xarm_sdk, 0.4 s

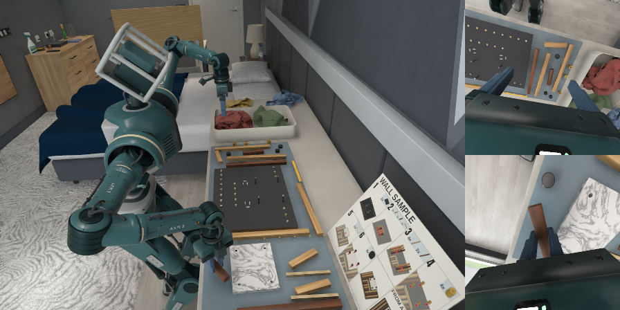R 286 -411 75, 0 -1 -100, 81 58 0, 21. L 335 247 317, 0 0 -100, 0 100 0, 110. Base. Camera 352 -1030 858, 1 85 -53, 100 -4 -5
right.set_servo_cartesian([285.7, -410.9, 74.5, -179.8, 0.2, 125.6])
right.set_gripper_position(163)
left.set_servo_cartesian([335.3, 246.8, 317.1, -180.0, 0.0, 180.0])
left.set_gripper_position(850)
base.move(0.0, 0.0, 0.0)

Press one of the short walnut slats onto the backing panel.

right.set_servo_cartesian([301.0, -303.2, 86.4, -180.2, -0.2, 144.0])
right.set_gripper_position(0)
left.set_servo_cartesian([335.4, 246.7, 317.1, -180.0, 0.0, 180.0])
